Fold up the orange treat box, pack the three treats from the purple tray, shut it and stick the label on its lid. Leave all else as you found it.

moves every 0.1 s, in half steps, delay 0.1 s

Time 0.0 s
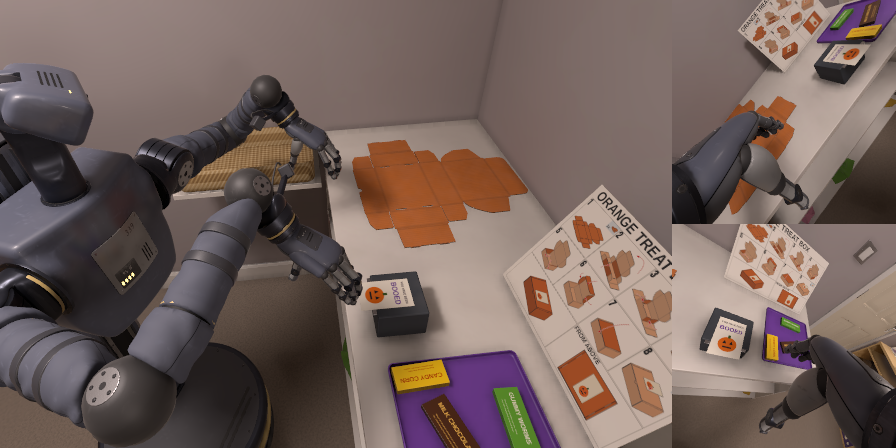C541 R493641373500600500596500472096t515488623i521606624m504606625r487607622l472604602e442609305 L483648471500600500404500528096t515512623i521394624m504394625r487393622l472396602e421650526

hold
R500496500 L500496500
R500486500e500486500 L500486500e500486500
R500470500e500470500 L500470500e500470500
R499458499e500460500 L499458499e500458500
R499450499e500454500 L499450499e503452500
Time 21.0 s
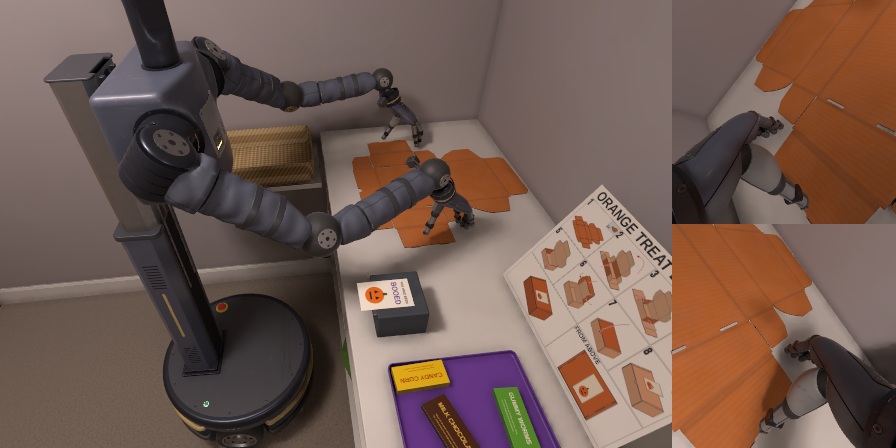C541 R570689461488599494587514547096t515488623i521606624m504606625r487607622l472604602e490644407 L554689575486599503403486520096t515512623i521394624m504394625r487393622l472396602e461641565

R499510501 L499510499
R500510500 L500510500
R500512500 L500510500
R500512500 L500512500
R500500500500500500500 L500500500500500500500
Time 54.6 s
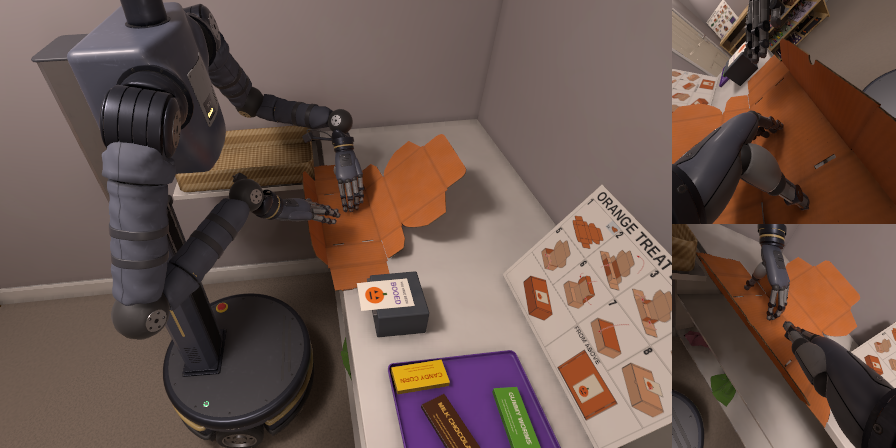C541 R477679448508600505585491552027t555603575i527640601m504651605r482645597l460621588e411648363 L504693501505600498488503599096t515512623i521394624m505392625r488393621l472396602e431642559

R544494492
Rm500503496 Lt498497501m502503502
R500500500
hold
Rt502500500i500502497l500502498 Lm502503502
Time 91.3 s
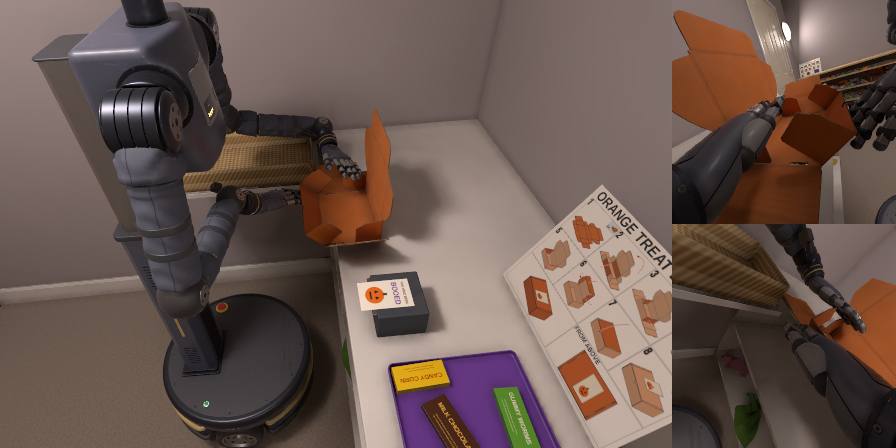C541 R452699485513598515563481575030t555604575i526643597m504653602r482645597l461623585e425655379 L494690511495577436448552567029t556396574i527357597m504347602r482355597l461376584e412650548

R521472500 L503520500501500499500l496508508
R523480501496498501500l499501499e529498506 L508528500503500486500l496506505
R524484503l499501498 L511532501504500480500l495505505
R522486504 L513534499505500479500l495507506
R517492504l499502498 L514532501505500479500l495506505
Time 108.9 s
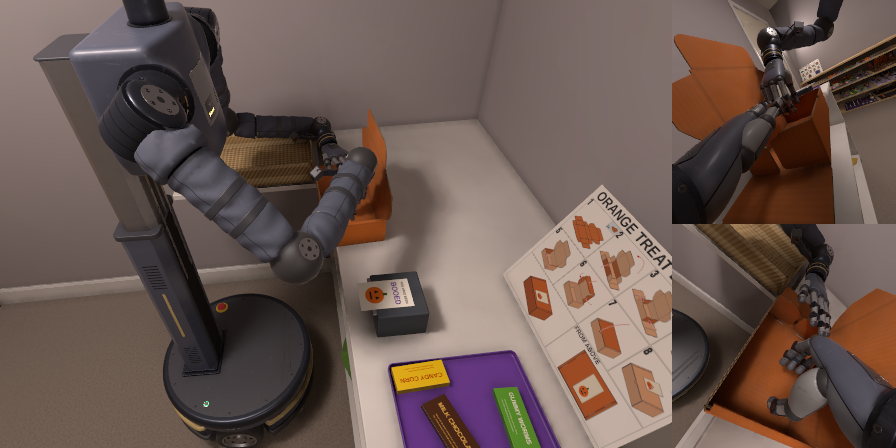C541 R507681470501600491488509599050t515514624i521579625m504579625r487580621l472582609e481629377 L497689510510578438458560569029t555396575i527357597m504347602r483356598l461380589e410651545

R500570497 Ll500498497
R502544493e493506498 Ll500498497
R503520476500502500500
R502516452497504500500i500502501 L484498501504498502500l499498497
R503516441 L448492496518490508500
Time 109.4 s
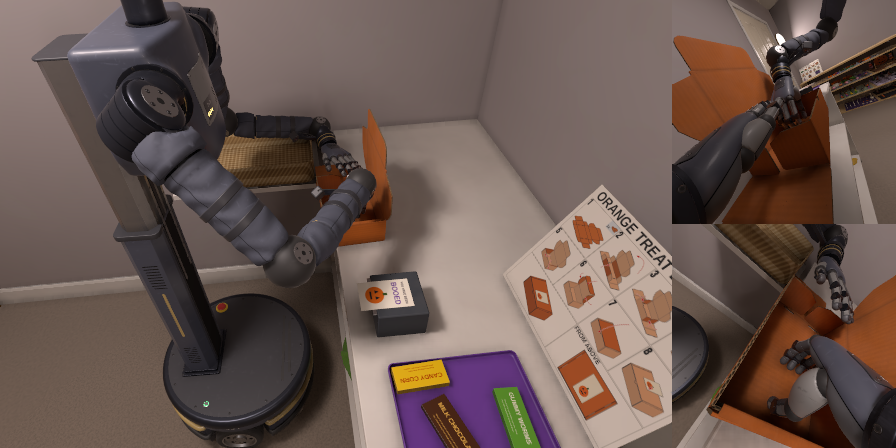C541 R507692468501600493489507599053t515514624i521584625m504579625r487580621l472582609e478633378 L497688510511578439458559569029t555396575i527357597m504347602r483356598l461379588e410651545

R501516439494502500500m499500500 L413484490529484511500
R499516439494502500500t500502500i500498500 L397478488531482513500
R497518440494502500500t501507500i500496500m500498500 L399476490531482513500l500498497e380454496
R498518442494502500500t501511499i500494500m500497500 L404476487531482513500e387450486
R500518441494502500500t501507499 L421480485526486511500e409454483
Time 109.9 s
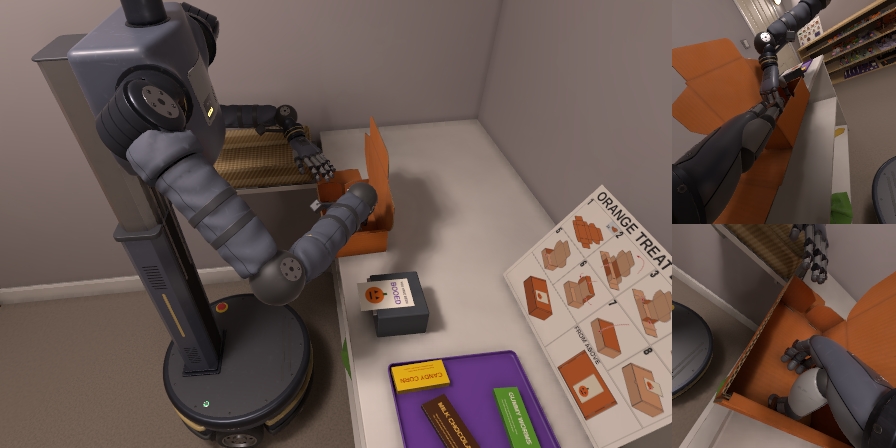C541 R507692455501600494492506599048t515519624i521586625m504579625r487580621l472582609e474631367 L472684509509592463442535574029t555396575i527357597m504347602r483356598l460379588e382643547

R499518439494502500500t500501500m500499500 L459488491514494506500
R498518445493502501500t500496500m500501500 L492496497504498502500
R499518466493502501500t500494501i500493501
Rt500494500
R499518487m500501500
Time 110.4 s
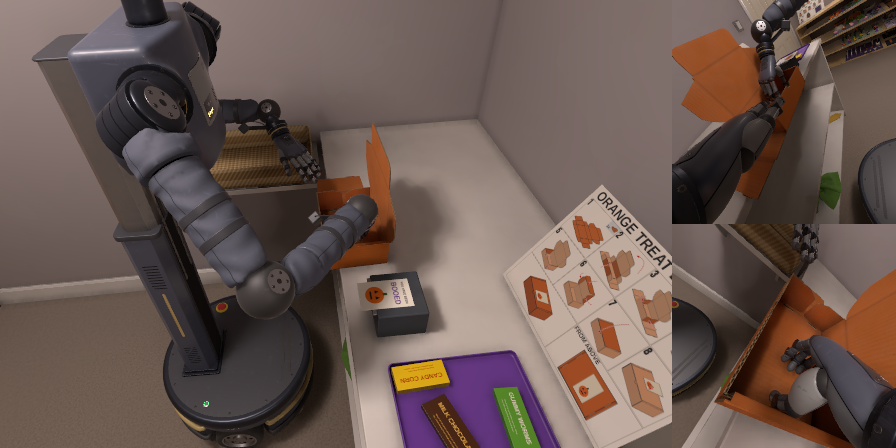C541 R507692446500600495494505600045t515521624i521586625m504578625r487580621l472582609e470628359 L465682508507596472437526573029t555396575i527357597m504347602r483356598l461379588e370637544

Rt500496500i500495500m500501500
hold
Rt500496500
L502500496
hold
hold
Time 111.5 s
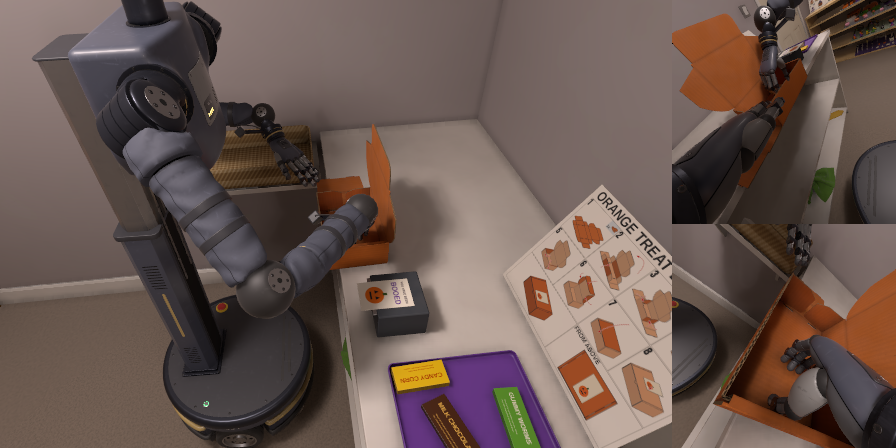C541 R507692446501600494494506600050t515517624i521585625m504578625r487580621l472582609e470628359 L460686508505596473427522565029t555396575i527357597m504347602r483356598l461379588e366635540

Rt500501500 L473532492502468514500
L476532492501468516500e468486450
Rt500498501i500495501m500502501 L476532492499468514500e473482465
Ri500494501 L479534492501470513500e477482475
Ri500493501 L489548491501478510500e493494498
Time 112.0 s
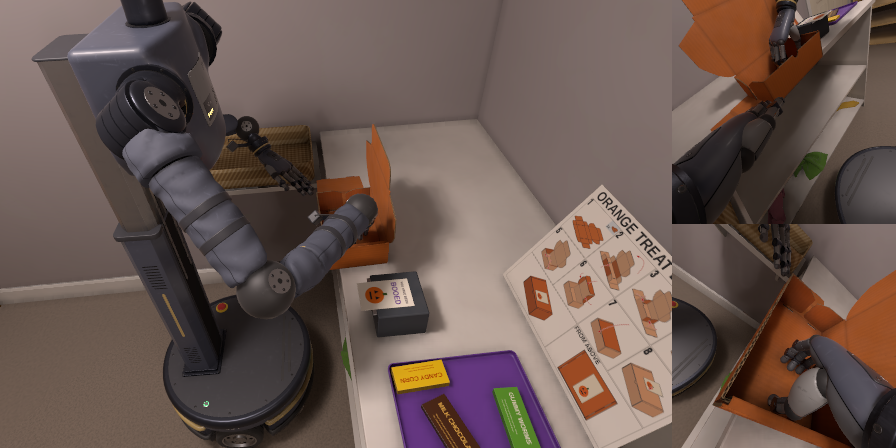C541 R507692446501600494494506600050t515516624i521583625m504578625r487580621l472582609e471629359 L453695506500596474409511539029t555396575i527357597m504347602r483356598l461379588e357631526

Rt500499500i500493501 L500564494500486506500e511506517
Ri500492500 L516568496500492503500e525522518
Ri500491500m501502500 L527560500e535532509
L545536502e541538503
Ri500491500 L554506505e541534503
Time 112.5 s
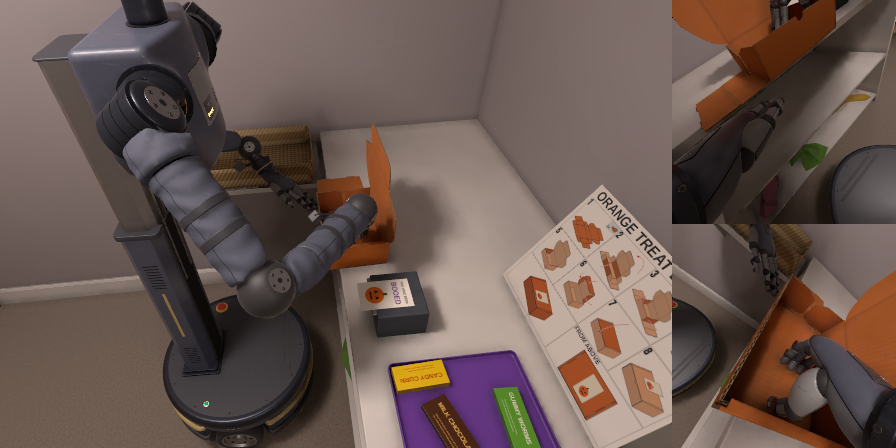C541 R507692447501600494494506600052t515514625i521582626m504579625r487580621l472582609e471629359 L455710505499596473405507530029t555396575i527357597m504347602r483356598l461379588e360634528

L536476513503506500500e522516512
L516454521504512499500
Ri500490500 L509450527506520495500
Ri500490499m499500500 L510454529507528493500
Rm499499500 L514462528507532493500
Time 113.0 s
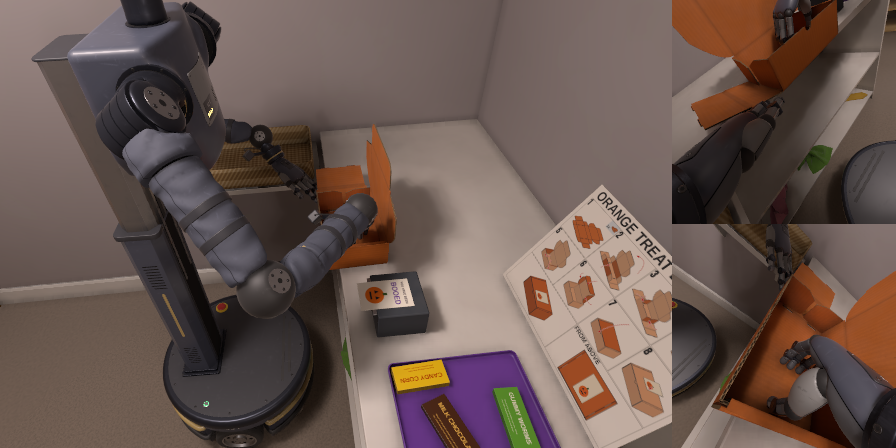C541 R507692447501600495494505600052t515514625i521581626m505581625r487580621l472582609e471629359 L462702510498597477409508541028t555396575i527357597m504348604r483356598l461379588e366637535

Ri500490499 L517470525507536493500m500498497
L519472521507536493500i500498497
L520474517506536492500i500497497e541492557
L524478511506536492500e544496549
L527482505505538490500e549498545
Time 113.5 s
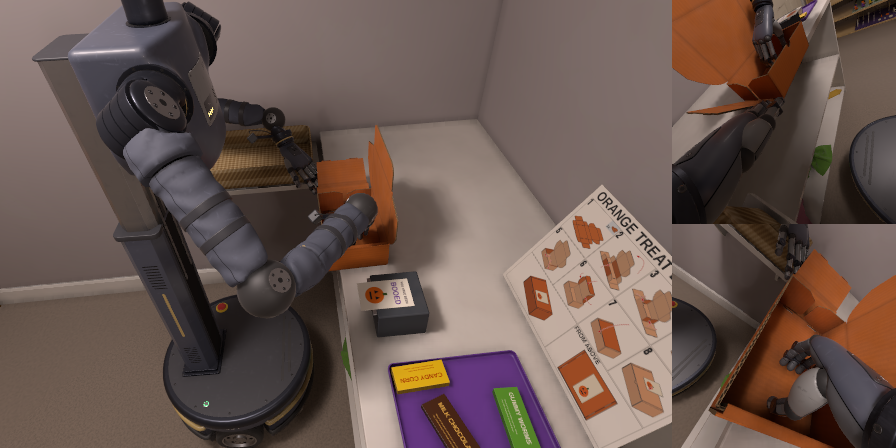C541 R507692447501600494494506600049t515514625i521578625m504578625r487580621l472582609e471629359 L466694517498599485429509570029t555396575i527357597m504347602r483356598l461379588e375634554

Rm500502500 L528482501503538492500m501499499
L528482498503536492500i500501501m501497498
Rm500503501 L532482490502536487500m502496496
Ri501496501 L535484485498534486500i500501501
Ri501498501 L543484496485528489500m502497496
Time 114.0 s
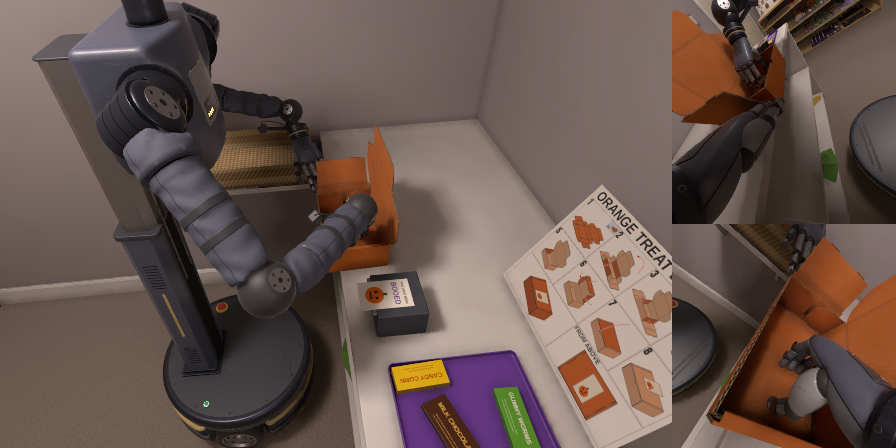C541 R507692447501600494494506600048t515514625i521575625m504578625r487580621l472582609e471629359 L473690517502599489455511589029t555396575i527356597m503349604r483356598l461379588e389634565

Ri501499501m500503501 L550484511473522492500m502496495
Ri500500501m500503501 L554482518468518491500m501496495
L556482517465518491500
Ri500501501 L556482514465518491500m499498497
Ri500502501 L552482509469516493500
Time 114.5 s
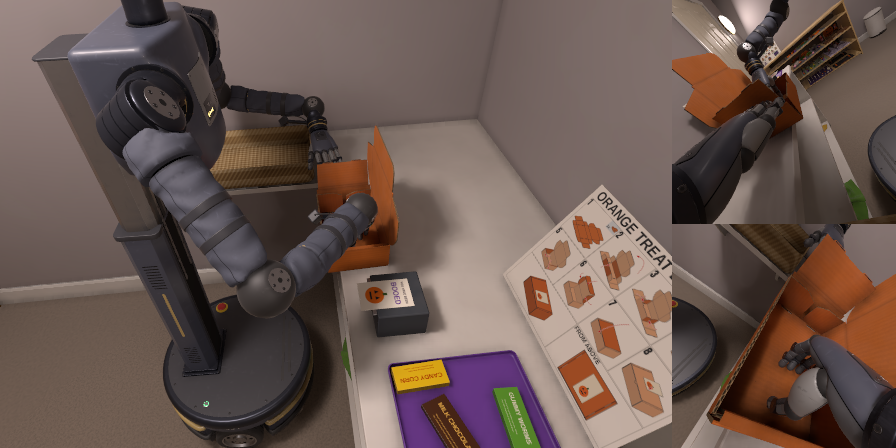C541 R507692447501600494494506600048t515514625i521575626m504579625r487580621l472582609e471629359 L488685519508592463479538590030t555396575i527356597m506345600r483356598l461379588e404638566

Ri500503501 L534488504482510495500m499499499
Ri500504500
Lm499499500
Ri500505500 Lm499500501
Ri500505500
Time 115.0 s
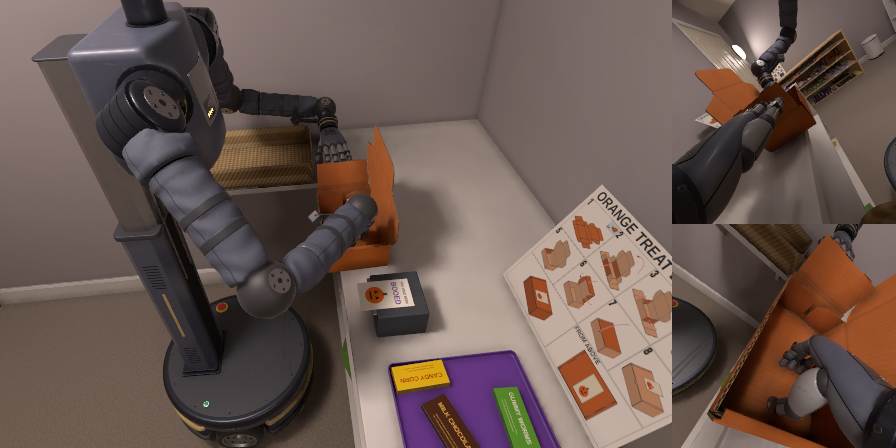C541 R507692446501600494494506600049t515514625i521576625m504580625r487580621l472582609e471629359 L493682519508587452486549586030t555396575i527356597m504345600r483356598l461379588e413641564

Lm500499499
Ri500506501 L501502501m499500500
Ri500506501
Ri500507501 Lm500501501
Rm500501501 L503502500
Ri500508501m500500501
Lm500500499
Lt504502501i500502502l500499498
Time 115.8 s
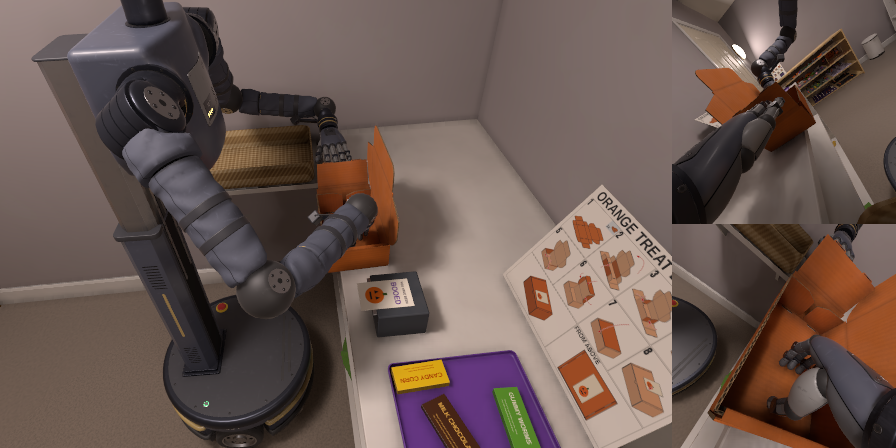C541 R507692446501600494494506600050t515514625i521577625m504581625r487580621l472582609e471628359 L493683520508587452486549586030t555396575i527356597m504346601r483356598l461379588e413641564

Ri500509501 Lt519519511i498510510m500506506r500502502
Rm500499501 Lt521548530i496519518m500520517r501511510l501501501
Ri500510500 Lt500576544i495527521m500530521r503517514l505506506
Lt457590540i496527517m500534516r504532520l508510510
Ri500511500m500498501 Lt445572522i498520511m500524509l509512510
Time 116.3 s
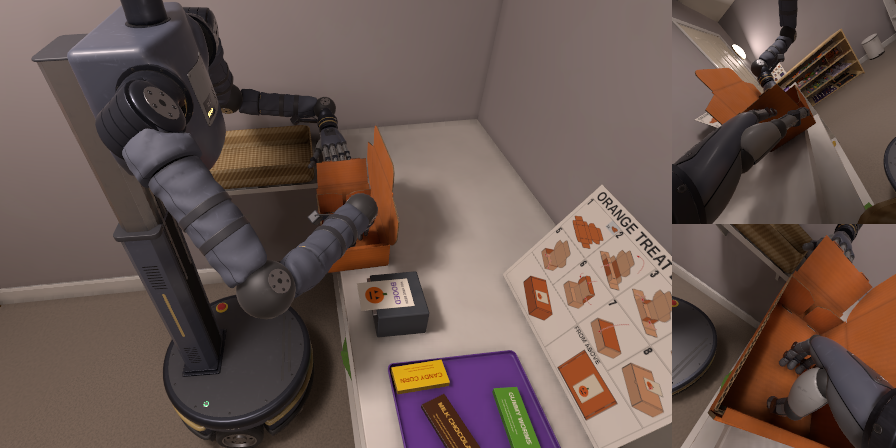C541 R507692446501600494494506600050t515514625i521577625m504581625r487580621l472582609e471628359 L493683520508587452486549586054t576438602i523374614m504364617r484365607l463383592e413641564

Lt457543505m500516504r502518508
Lt482520497m500511502r501508503l503505504
Lt489508498m500509500
Rm500498501 Lm500506500
Lm500502499
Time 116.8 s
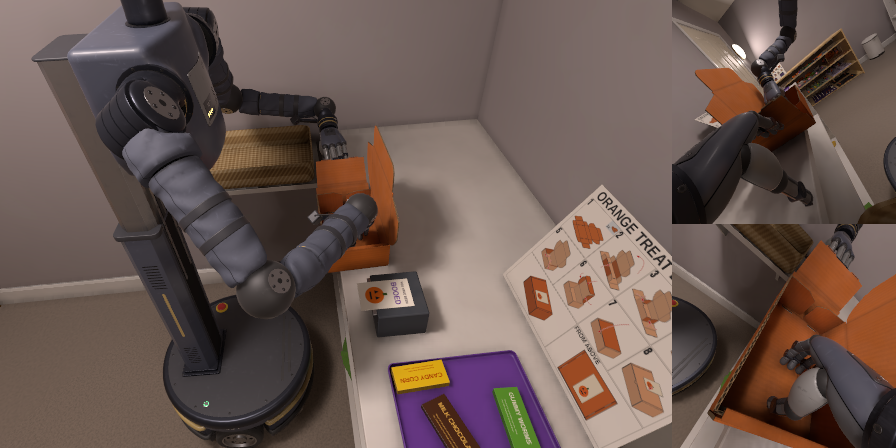C541 R507692446501600494494506600051t515514625i521580625m504580625r487580621l472582609e471628359 L493683520508587452486549586096t521511624i521396625m504394626r487393621l471395602e413641564

Ri500508501 L507490496494502500500t498492502i500508501m500506500r500508500l501505503
L516472488486504499500t500484502i500512501m500512500r500512500l500509505
Rm500497501 L522460477482504498500t500485501m500512500l500510505
Ri501508501 L520462468480504496500t500490500m500512500r500511500l500510504
L516468458480502496500t500492499i500506499m500505500r500511500l501510502
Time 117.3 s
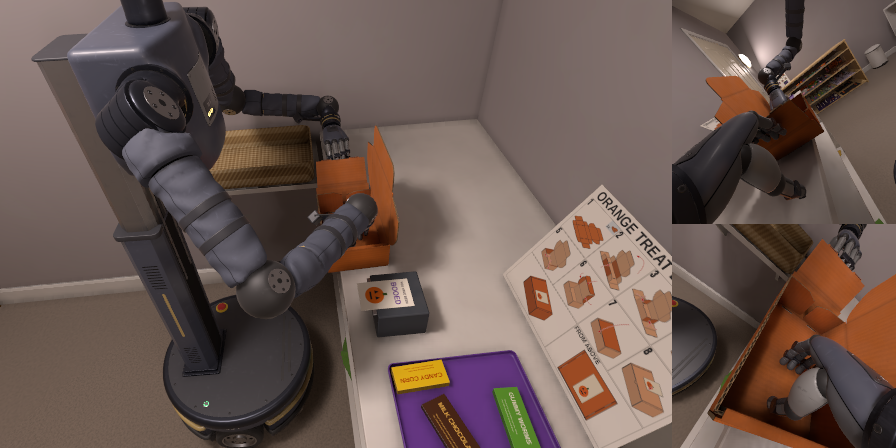C541 R507692446501600494494506600051t515514625i521580626m504580626r487580621l472582609e471628359 L495677517508583445488556582075t515499625i521408627m504408625r488404622l472405607e416642563

L514476450482500498500t500496500i500509500m500505500r500510500l501505501
Ri500508500 L511482444483500499500t500496500i500508500m500503500r500504500l500502500
L510488440483500499500t500497500i500503500r500502500l499498499
Rm500497500 L508494441487500498500t500496500i500499500l499498498
L510500445492500500500t500487499i500504499m500503499l499497498
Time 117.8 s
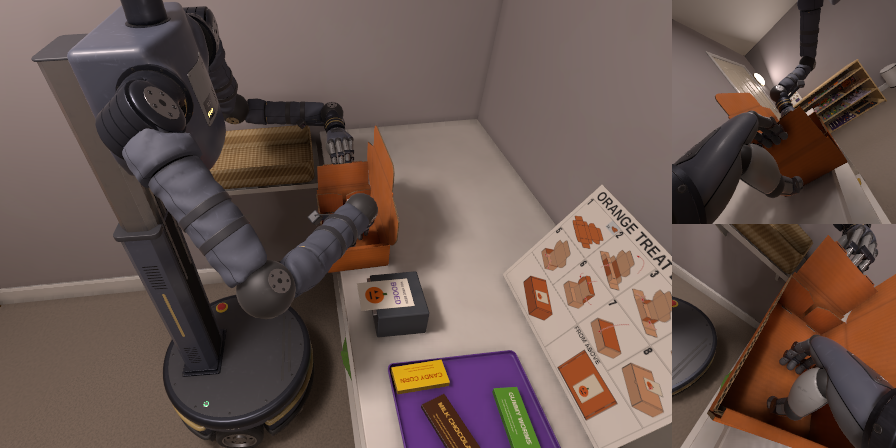C541 R507692446501600494494506600051t515514625i521580626m504580626r487580621l472582609e471628359 L499670503509572431490569572059t515491625i521417626m504418625r488415622l474417611e418646555

Ri501507500 L509506451t501478497i500510499m500505499
L508510455500500500500t500502500i500499500m500499500
Rm500497500 L508514458506500500500
L507520461508500500500i500491500
Rm500498500 L506520468514500501500i500492500
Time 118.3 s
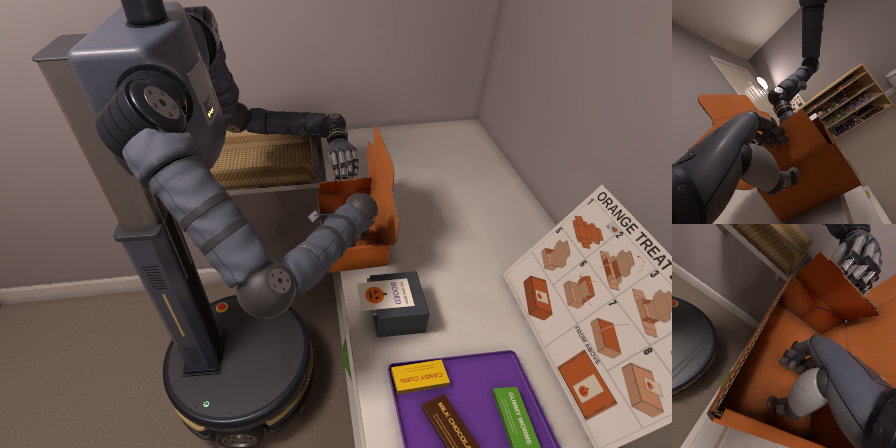C541 R507692446501600494494506600050t515514625i521579625m504579625r487580621l472582609e471628359 L500672490509571430491571570048t515484624i521422625m504419625r488416622l473414609e420650549

L504516478522500504500
Ri500507500 L503512489528500504500i500500501m499498501
L503512492530498503500i500502500
L503512492530498503500
L505510490529500506500
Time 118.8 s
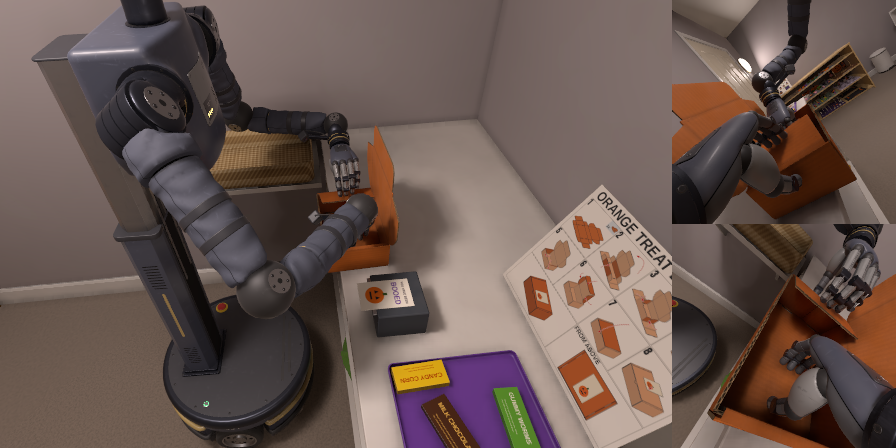C541 R507692446501600494494506600050t515514625i521580625m504579625r487580621l472582609e471629359 L501676485508583445489555583057t515489624i521416626m504417625r488416622l472414609e423649550

Ri500506501m500499500 L503508492522500504500i500501500
Lm500499500
L501504499503500500500
hold
Ri501505501m500501500
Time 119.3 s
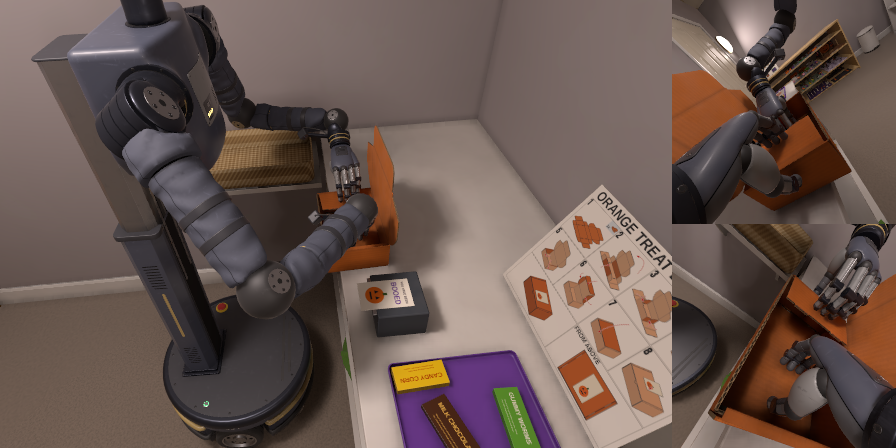C541 R507692446501600494494506600050t515514625i521580625m504578625r487580621l472582609e471628359 L501678484506591459488541590057t515489624i521418625m503417625r488416622l472414609e425648552

L503502500m501500501
L503506500506500500500t500495500i500505500m501505500r500505500l500506500
Ri500504501m500501500 L503514497514500498500m500505500
L503520494520500495500i500505500r500505500l500506500
L502522496522500494500t500496500i500505500m500505500r500505500l500506500
L503520497520500492500t500494500i500503500m500501500r500505500l500504500
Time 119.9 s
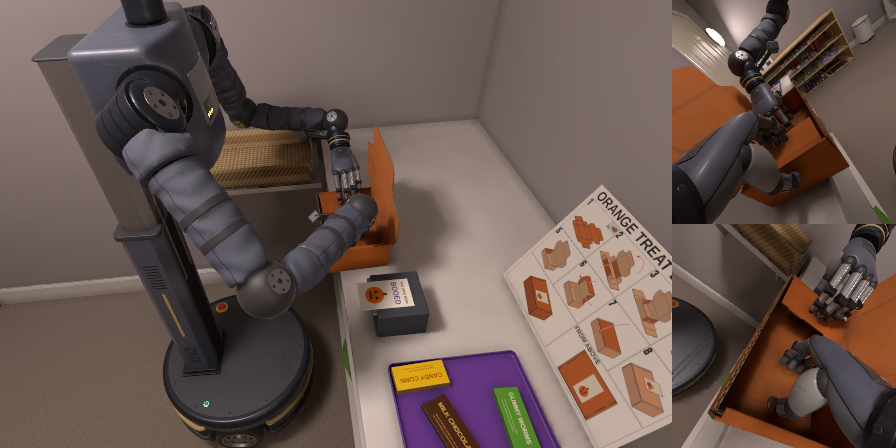C541 R507692446501600494494506600051t515514625i521580625m504579625r487580621l472582609e471628359 L501680483508594467488533594049t515485625i521422625m504420625r488421622l472420609e426647552

L506522497522498491500t500494499i500503499l500502500
Ri501504501 L506524497523496487500t500493499i500505499m500502499r500504500l500502500
L507524496522496480500r500504500l500503500
Ri501504501 L507526496522496474500
L509526498524496470500t500495499i500503500m500502500
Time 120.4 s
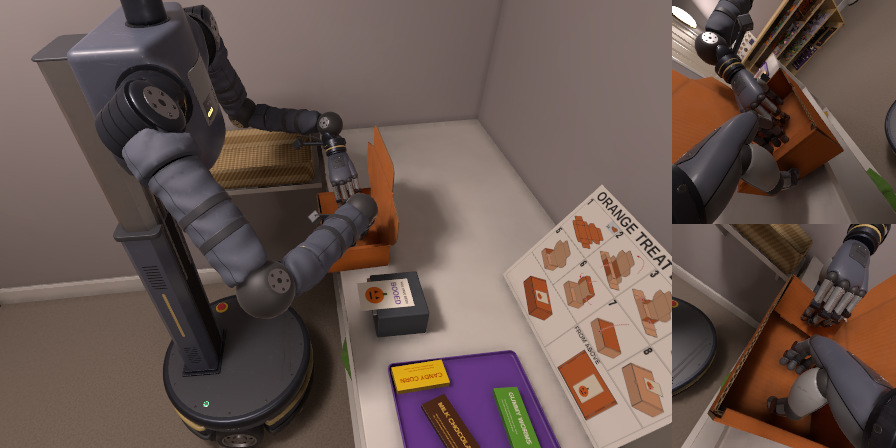C541 R507692446501600494494506600051t515514625i521580626m504579625r487580621l472582609e471628359 L502685484519597487489515598041t516480624i521426625m504423625r488428622l472426609e425648552

Ri501503500 L509526498523496468500t500493499i500504500l500501500
L509524498520494471500t500492499i500504500m500502500r500501500
L506520500514496477500t500491499i500505500m500503500r500502500l500502500
L504512502505500485500t500490499i500505500
Ri500503501 L503508503498504491500t500489498i500505499m500503500r500502500l500502500
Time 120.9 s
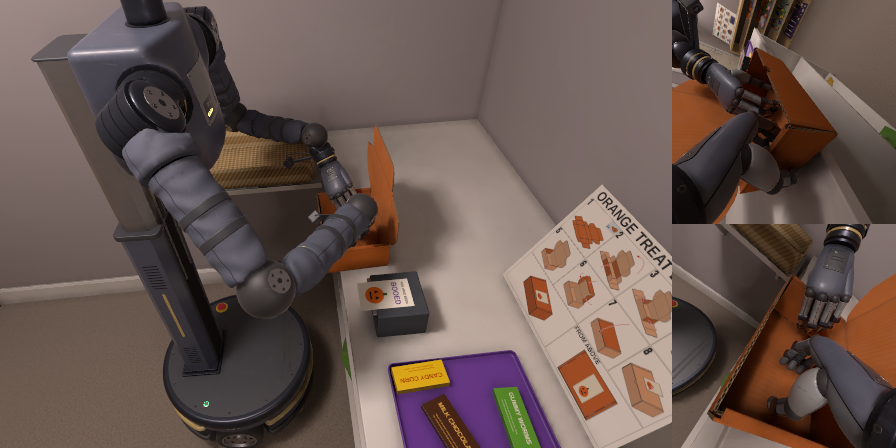C541 R507692446501600494494506600051t515514625i521580625m504579625r487580621l472582609e471629359 L504690484544590507486499599035t516477624i521429625m504426624r488430622l472428609e418649550

L503506506493504495500t501488498i500506499m500503500r500502500l500502500
L503506506492506497500t501487498i500506499m500503500r500502500l500502500
L503504506489506497500t501487498i499507499m500503500r500502500l500502500
L503504506489508497500t501487497i499509498m500504499r500503500l500503500
L503504506489508497500t501487496i499512497m500504499l500503500
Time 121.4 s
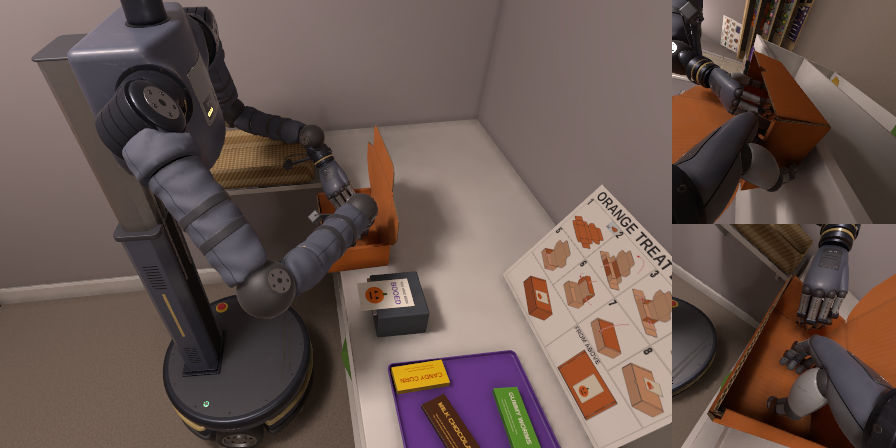C541 R507692446501600494494506600050t515514625i521580625m504579625r487580621l472582609e471629359 L504691486549587500491505599025t515471623i521431625m504431624r488433622l472431609e416647554

Ri501503500 L502504509487506498500t502486496i500513497m500504499r500503500l500503500
L502504509487506498500t502486496i500514496
L502504509489506497500t502486496i500516496m500505499
L502504509489506497500t502485496i499517495r500505498
Ri500501501 L502504509492504497500i499519495m500506498
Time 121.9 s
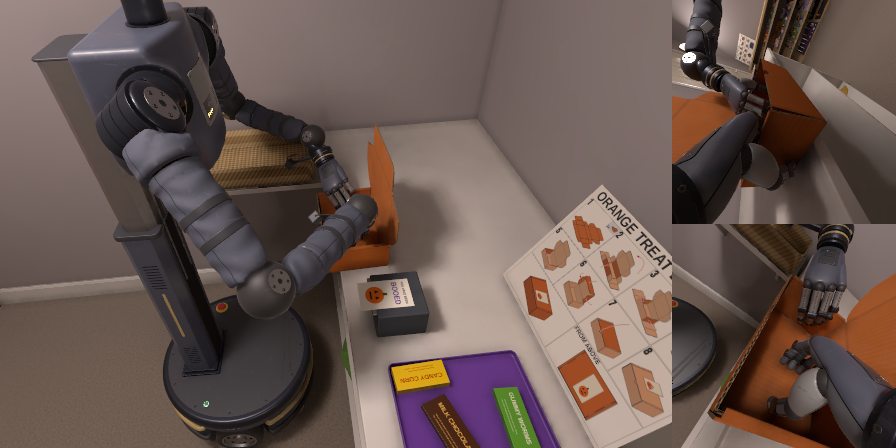C541 R507692446501600494494506600051t515514625i521580625m504580625r487580621l472582609e471629359 L504691487552585488497516599021t515467622i521431625m504432624r488435622l472434609e416644560

Lt502484495i499520494m500507497r500506498l501501500
Lt502484495i499519494m500508498l501502500
Lt502483494
Lt503483494i500516495m501506499r501504499l500502500
Lt503481493i500516494m501506498r501504499l500502500
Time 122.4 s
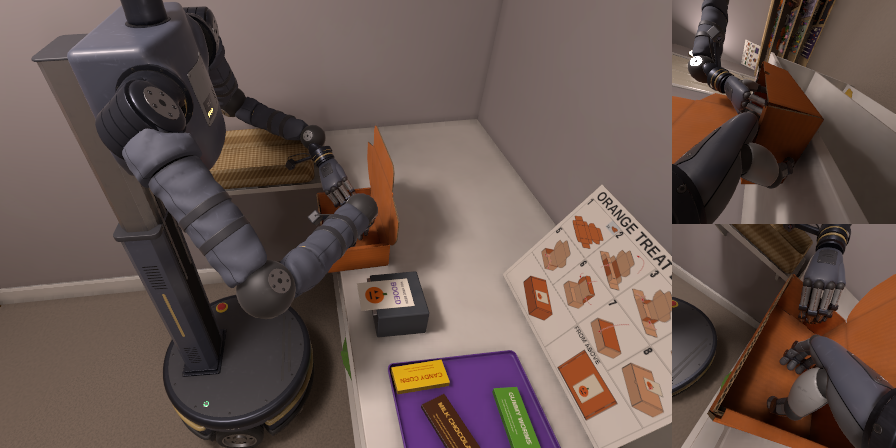C541 R507692446501600494494506600050t515514625i521580625m504579625r487580621l472582609e471629359 L504691488553584484499519598011t515463622i520438624m504438624r487439621l473436609e416642561

Lt503480492i500516494r501504499l500503500
Ri501501501 Lt503479491i499515494m500506498r500504499
Lt503478491i499514495r500504499l500502500
Lt503477491i498515495r500503499
Lt504476489i499515494m500505498l500502500
Lt504475488i499516493r500503499
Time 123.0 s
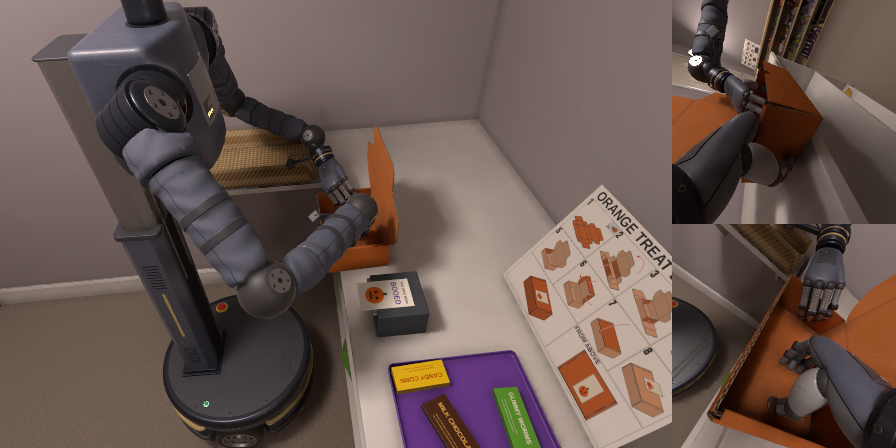C541 R507692446501600494494506600050t515514625i521579625m504579625r487580621l472582609e471629359 L504691488552584485499519598004t515461622i520443624m504441623r488441621l472439609e416642562

Lm500506498l501503499
Ri500502501
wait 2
L504506499t503482493i499511496m500504499l500501500
L504510499t502488496i499508497m500502499r500502499
L503514497t502492498i499505498m500501499
L504518499t501495499i499504499r500501500
L504522499t502496499i500503499m501500500
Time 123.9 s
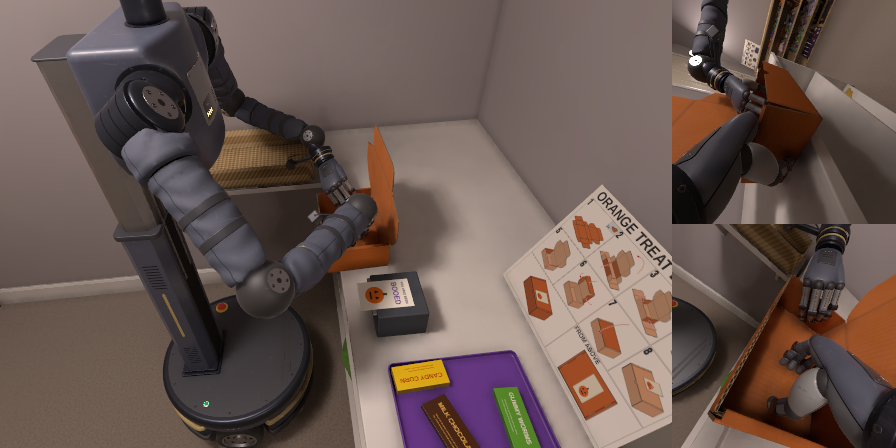C541 R507692446501600494494506600050t515514625i521579626m504579625r487580621l472582609e471628359 L504691488553583484499519598005t515462623i521443624m504442623r487441621l472439609e416642562

L504524499t502497499i500502499
Lt501495498m500498501r501500500
Lt501496499i500501500
L503520500
Ri501502500 Li500501500
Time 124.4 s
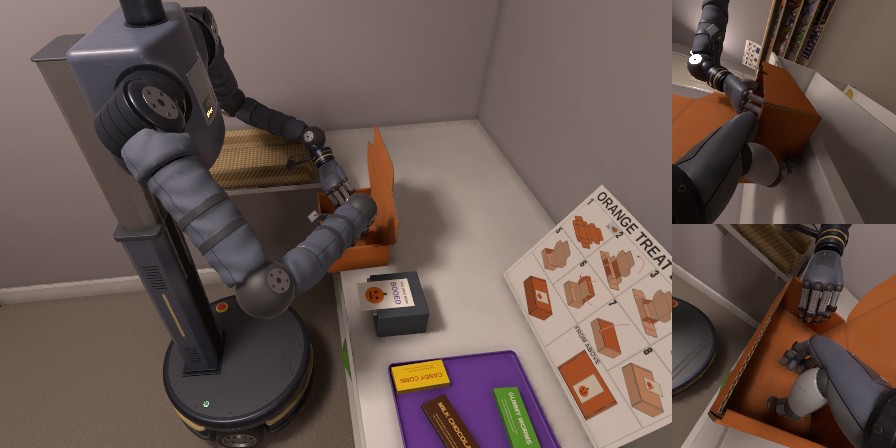C541 R507692446501600494494506600050t515514625i521579626m504579625r487580621l472582609e471629359 L504692488552584484499520598007t514464623i521442624m504440624r488441621l472440609e416642561

R500518494 L503518500501502499500t502495499r499500500
R501514501493496501500 L503516500t502489497i500505499m500501500
R504504507494492500500i501501501 L503512500t503488496i500505498m500502500r500501500
R504474507 L503508500t503487496i500506498
R504436504496496501500 L506506500m500502500
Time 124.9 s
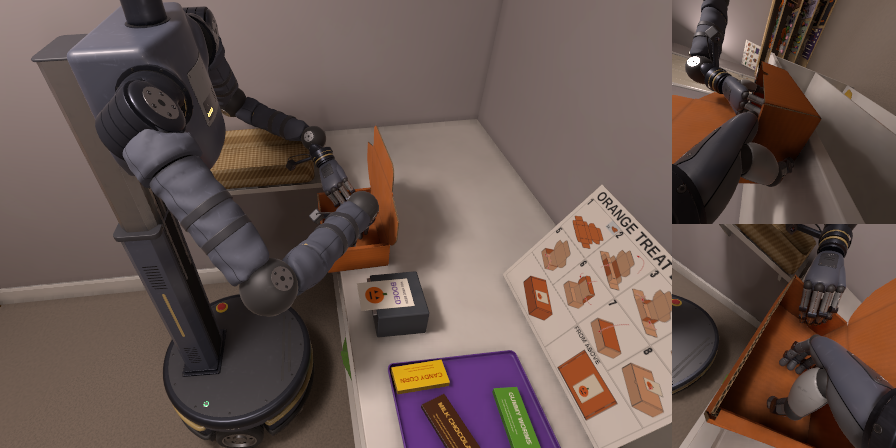C541 R507692447501600493491508599050t515514625i521579626m504579625r487580621l472582609e472629360 L504692488552584484499519598006t514463623i521443624m504441624r488441621l472440609e416642562

R504410502 L520504501
R501406499500502500500i499499499 L534504502t502488496i499507498r500502499
R505418487503508500500 L545504502499502499500t502487496m500502499e533510483
R507432478506514500500 L552504504i499508497
R511448468508524500500 L555504504500502500500i500508497
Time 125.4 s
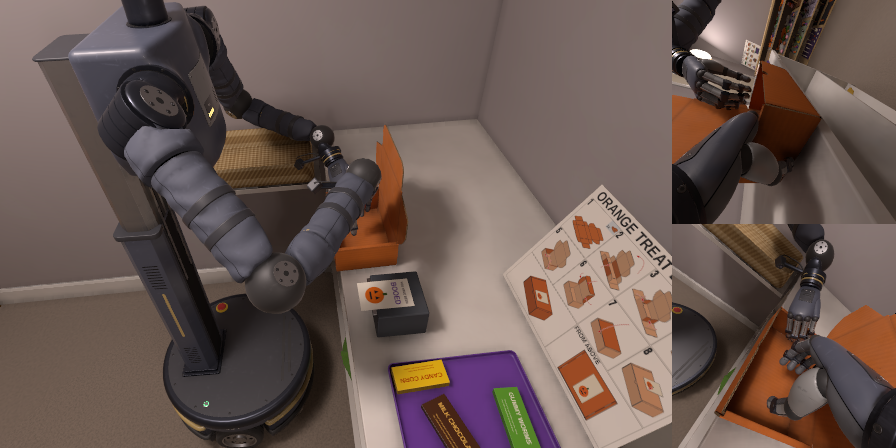C541 R508669446501600493494507600050t515514625i521579625m504579625r487580621l472582609e475622357 L511692488552584483500520598005t514462623i520443625m504441624r488441621l472439609e421643560

R512462459511530501500 L555504504501502499500
R512468457513532499500 L557506503500502497500
R512470459513530499500 L554506502499502499500
R507482475508518500500 L552506504500502500500
L554506505501502499500
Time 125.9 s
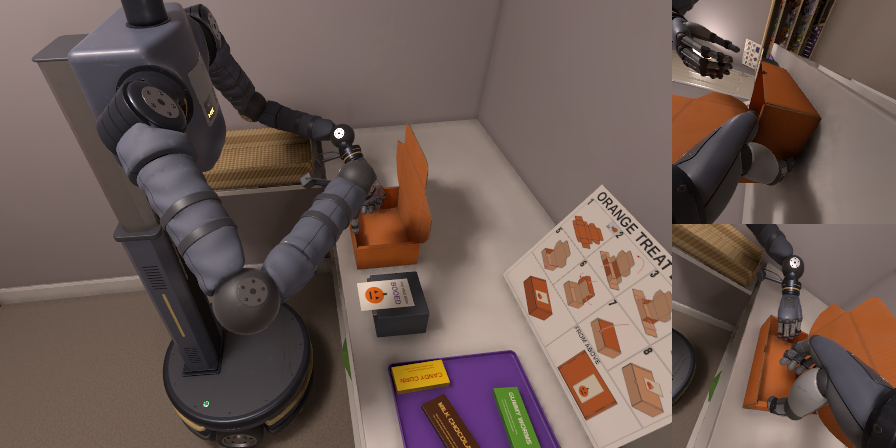C541 R511659436501600503520497598050t515514625i521579625m504579625r487580621l472582609e467616344 L526692489551584482502519598005t514462623i521443625m504442624r488441621l472439609e433644556

L547506504
L535506503499502499500
L518506502
L507506502
hold
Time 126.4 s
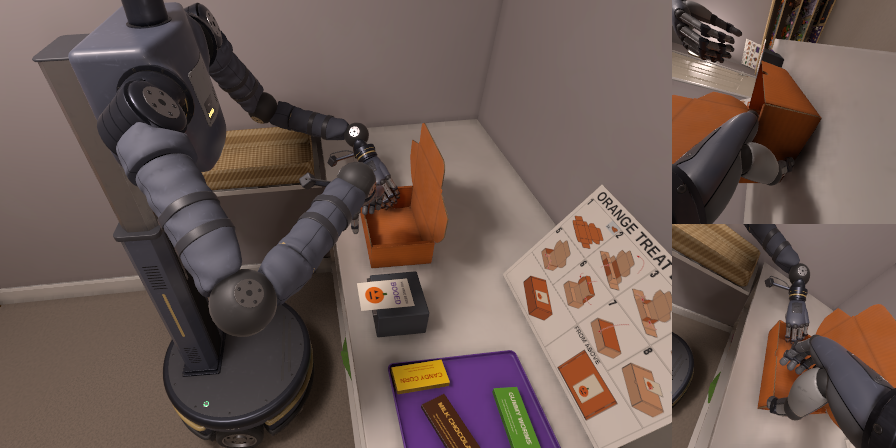C541 R511659436501600504521496598050t515514625i521579625m504579625r487580621l472582609e466616343 L534692490551584482503519598005t514462623i521443625m504442624r488441621l472439609e442644552

R503500500
hold
L503504500
Re506504497 Le498514504
Re509514498 Le500524508
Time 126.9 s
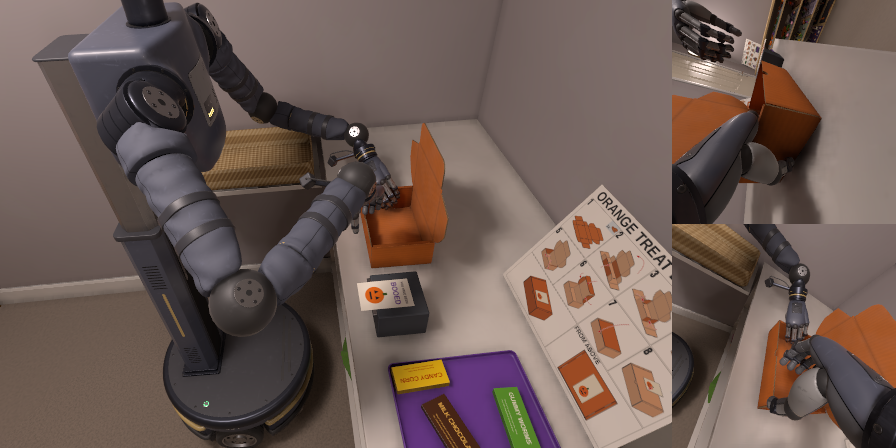C541 R511659436501600504521496598050t515514625i521579625m504579625r487580621l472582609e466616343 L534692490551584482503519598005t514462623i521443625m504442624r488441621l472439609e442644552

Re509520498 Le501526510
Re507520499 Le500524508
Re504518499 L501506501e500522506
R500502500 Le500516503
hold
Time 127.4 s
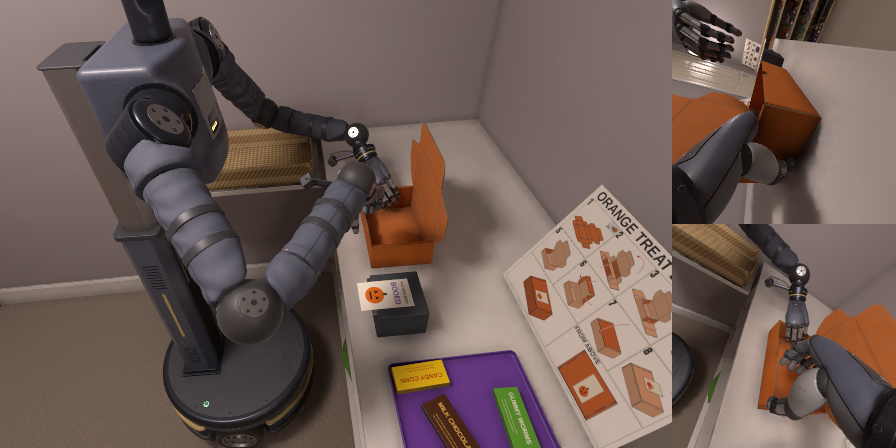C541 R511659436501600504521496598050t515514625i521579625m504579625r487580621l472582609e468620342 L534692490551584482503519598005t514462623i521443625m504442624r488441621l472439609e442650554

hold
Lt501487495r500501500
R499502501 L499506501 B501500500
R493500501 L493506501 B504500500
R486500499 L486506499 B508500500
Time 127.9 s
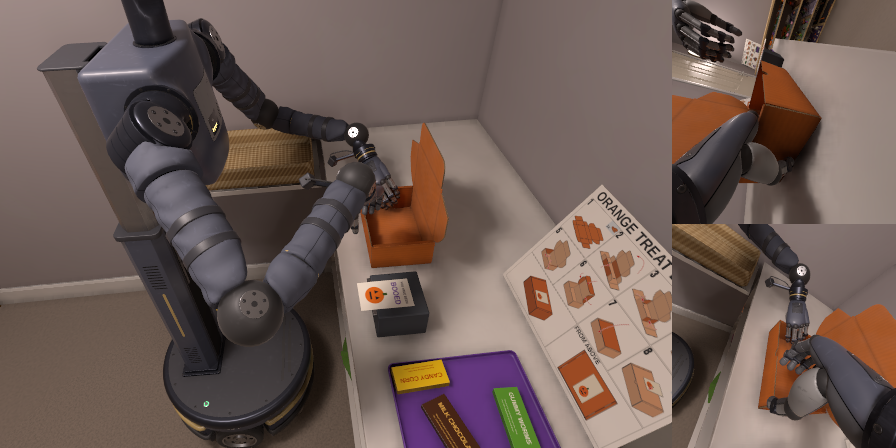C541 R511659436501600504521496598050t515514625i521579625m504579625r487580621l472582609e468621342 L534692490551584482503519598005t514462623i521443625m504441624r488441622l472439609e442651555

R482502498 L480506499 B511500500
R480502499 L479506500 B512500500
R480502499 L480506499 B511500500
R483502499 L484506501 B509500500
R490500498 L490506501 B506500500
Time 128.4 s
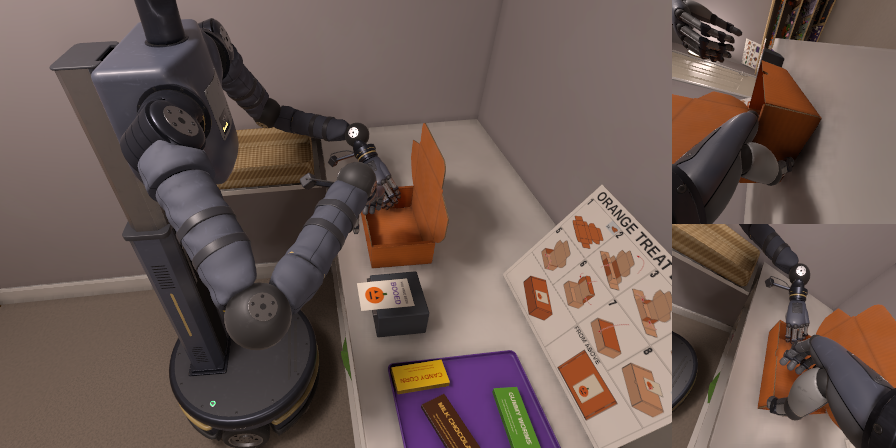C541 R511659436501600504521496598050t515514625i521579625m504579625r488580621l472582609e471620340 L535692490551584482503520598005t514462623i521443625m504441624r488441622l472439609e443651557

R497500500 L496506501
hold
hold
hold
hold
L500500500500500500500
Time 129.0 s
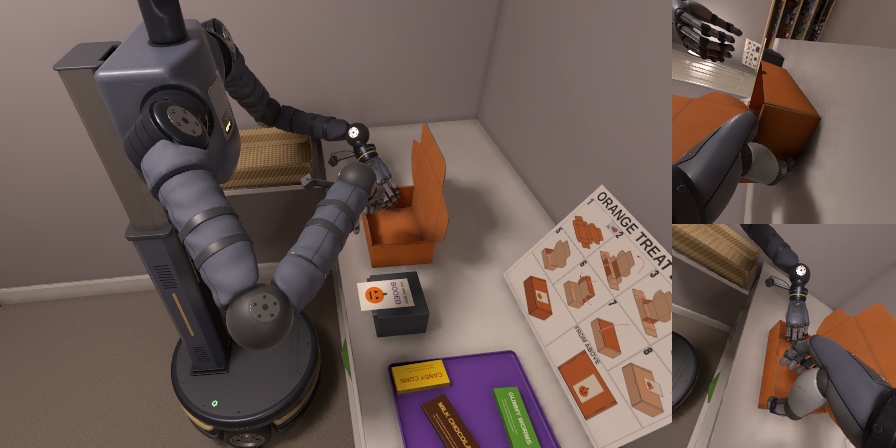C541 R511659435501600504521496598050t515514625i521579625m504579625r487580621l472582609e472620340 L535692490551584482503520598005t514462623i521443625m504441624r488441622l472439609e444651558

hold
hold
hold
R513506458500510500500t500496500i500504500m500504500r500504500l500505500 Lt500491497i499507498
R529512416500522500500t500491500i500509500m500509500r500509500l501506500 L500498500500500500500t500497499i500502499m500501500r500501500l500501500
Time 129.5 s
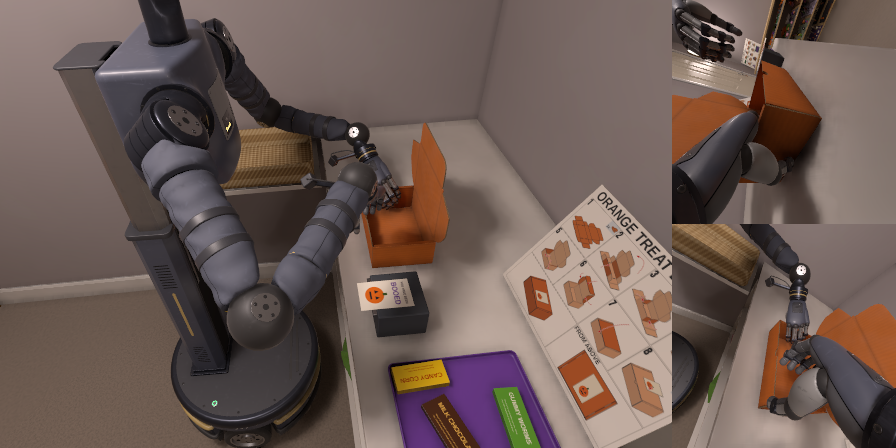C541 R512659435501600504521496598050t515514625i521580625m504579625r488580621l472582609e472620340 L535692490551584482503519598005t514462623i521443625m504441624r488441622l472439609e444651558

R536514400499526501500 L500490503504498502500t500501500i500499500m500499500r500499500l500499500
R536512400499524501500 L500478503507494505500t500502500i500498500m500498500r500497500l500497500
R536512403500524500500l500502500 L501470504510492508500t500503500i500496500m500496500r500496500l500497500
R536514403499526501500 L501466504509492510500t500504500i500496500m500495500r500495500l500497500
R536514403499526501500l499502499 L499454501508494520500t501513500i500488500m500488500r500487500l499487500
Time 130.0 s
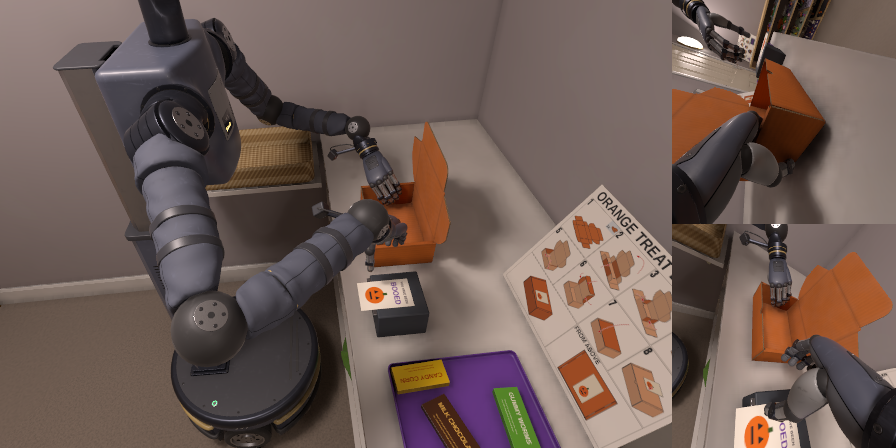C541 R520662411501600503541497591068t515505625i521588625m504588625r487589622l473588609e459610328 L535688491548587488499514599010t514465623i521440625m504439624r488439622l472437609e445649559

R536514403497524500500 L497444497507494531500t501521501i500480501m500485501r500481500l498480500
R534514401497524500500 L499440496507494537500t501521501i500480500m500481501r500484500l500483500
R536514403499524501500l500501500 L497442497505494536500i500487500r500488500l502491500
R536512403500524500500 L496450501500490533500l502495500
R536512403499526499500 L491460505496482528500l500497500
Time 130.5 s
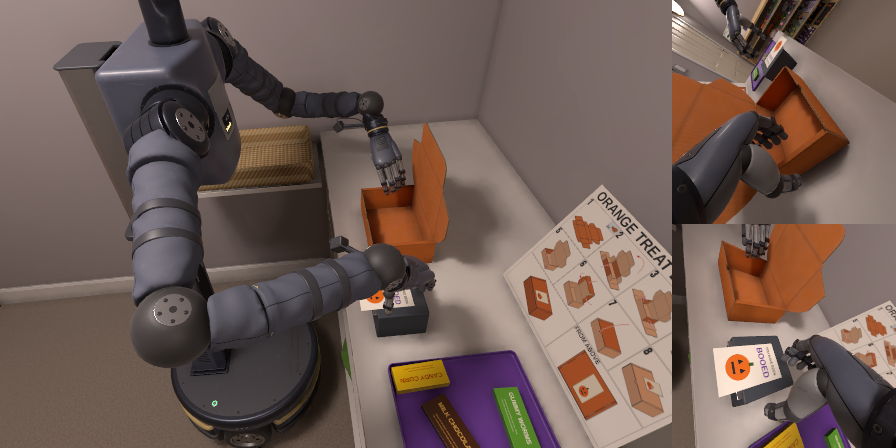C541 R531666381500600502563498577068t515505625i521588625m504588625r487589621l472591608e451601323 L533673491521598496489506599057t515489624i521417625m504417625r488417622l473416610e458644559

R534516404497526500500 L487470509490476522500t500501500
R534518404499524501500 L484476512489470518500
R534520404499524501500 L484480515488468516500
R534524407497524500500 L484482515487468515500
R534528407497524500500 L484482515485468516500
